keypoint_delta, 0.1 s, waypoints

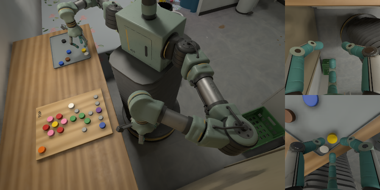R -460 729 879, 0 100 0, 77 0 64, 40, tips 0 -28 146, 24 14 146, -25 14 146. L -20 660 224, 0 100 0, -77 0 64, 48, tips 0 32 146, 28 -16 147, -27 -16 147. Base. Camera 1574, -3 85 53, 100 4 0

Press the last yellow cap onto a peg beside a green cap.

R501532499504499502496499497t500501500i499499500m501499500 L501500500495500502502500496t500501500i500500499m499500499 B500500500
